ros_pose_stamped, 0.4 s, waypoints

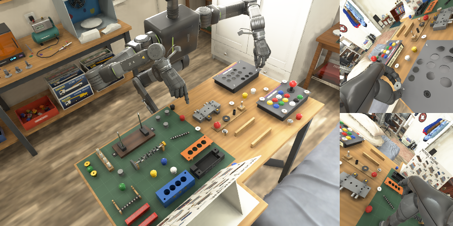R 426 -299 994, 0 0 -100, 100 0 0, 72, tips 15 -12 123, 15 105 124, 6 44 74, -10 40 66, -21 39 59. L 446 264 889, 0 -1 -100, -87 49 0, 17, tips 15 -31 124, 24 -63 125, 5 -63 125, -10 -43 56, -22 -42 51. Base. Camera 1110 -812 1735, -59 39 -70, 63 77 -10
right_pose: {position: {x: 0.4261, y: -0.2992, z: 0.9936}, orientation: {x: 0.705, y: 0.709, z: 0.003, w: 0.001}}
right_gripper: {position: 0.0720}
right_thumb: {thumb_x: 0.0150, thumb_y: -0.0124, thumb_z: 0.1229}
right_index: {index_x: 0.0151, index_y: 0.1055, index_z: 0.1237}
right_middle: {middle_x: 0.0063, middle_y: 0.0437, middle_z: 0.0740}
right_ring: {ring_x: -0.0100, ring_y: 0.0402, ring_z: 0.0661}
right_little: {little_x: -0.0211, little_y: 0.0389, little_z: 0.0595}
left_pose: {position: {x: 0.4456, y: 0.2640, z: 0.8888}, orientation: {x: 0.506, y: -0.863, z: 0.003, w: 0.002}}
left_gripper: {position: 0.0167}
left_thumb: {thumb_x: 0.0150, thumb_y: -0.0311, thumb_z: 0.1238}
left_index: {index_x: 0.0239, index_y: -0.0627, index_z: 0.1252}
left_middle: {middle_x: 0.0054, middle_y: -0.0631, middle_z: 0.1253}
left_ring: {ring_x: -0.0102, ring_y: -0.0426, ring_z: 0.0562}
left_little: {little_x: -0.0219, little_y: -0.0415, little_z: 0.0513}
base: {forward: 0.0000, left: 0.0000, turn_left: 0.000}

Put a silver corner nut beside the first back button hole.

right_pose: {position: {x: 0.4262, y: -0.2992, z: 0.9936}, orientation: {x: 0.705, y: 0.709, z: 0.003, w: 0.000}}
right_gripper: {position: 0.0719}
right_thumb: {thumb_x: 0.0149, thumb_y: -0.0125, thumb_z: 0.1232}
right_index: {index_x: 0.0149, index_y: 0.1054, index_z: 0.1240}
right_middle: {middle_x: 0.0063, middle_y: 0.0430, middle_z: 0.0739}
right_ring: {ring_x: -0.0099, ring_y: 0.0403, ring_z: 0.0663}
right_little: {little_x: -0.0214, little_y: 0.0389, little_z: 0.0593}
left_pose: {position: {x: 0.4453, y: 0.2651, z: 0.8806}, orientation: {x: 0.506, y: -0.863, z: 0.003, w: 0.002}}
left_gripper: {position: 0.0018}
left_thumb: {thumb_x: 0.0157, thumb_y: -0.0463, thumb_z: 0.1189}
left_index: {index_x: 0.0226, index_y: -0.0551, index_z: 0.1230}
left_middle: {middle_x: 0.0053, middle_y: -0.0544, middle_z: 0.1221}
left_ring: {ring_x: -0.0106, ring_y: -0.0421, ring_z: 0.0566}
left_little: {little_x: -0.0212, little_y: -0.0407, little_z: 0.0521}
base: {forward: -0.0001, left: -0.0002, turn_left: 0.000}
